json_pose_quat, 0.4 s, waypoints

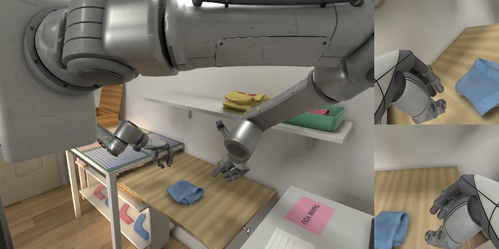R 493 -198 931, -8 62 -78, 95 -20 -25, 30, tips 15 28 134, 25 74 135, 6 74 135, -11 74 131. L 496 99 849, 23 -5 -97, -91 33 -23, 13, tips 17 -39 132, 24 -67 134, 6 -69 134, -12 -71 131. Base. Camera -69 -563 1299, 70 66 -29, 69 -72 2
{"right": {"position": [0.493, -0.198, 0.931], "rotation": [0.287, -0.757, -0.564, -0.164], "gripper": 0.030, "thumb": [0.015, 0.028, 0.134], "index": [0.025, 0.074, 0.135], "middle": [0.006, 0.074, 0.135], "ring": [-0.011, 0.074, 0.131]}, "left": {"position": [0.496, 0.099, 0.849], "rotation": [0.078, -0.571, 0.812, -0.088], "gripper": 0.013, "thumb": [0.017, -0.039, 0.132], "index": [0.024, -0.067, 0.134], "middle": [0.006, -0.069, 0.134], "ring": [-0.012, -0.071, 0.131]}, "base": [0.000, 0.000, 0.000]}

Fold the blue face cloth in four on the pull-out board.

{"right": {"position": [0.493, -0.198, 0.930], "gripper": 0.029, "middle": [0.006, 0.075, 0.135], "ring": [-0.011, 0.075, 0.131]}, "left": {"position": [0.476, 0.031, 0.814], "rotation": [0.103, -0.614, 0.773, -0.121], "gripper": 0.024, "thumb": [0.016, -0.030, 0.134], "index": [0.025, -0.070, 0.135], "middle": [0.006, -0.070, 0.135]}}
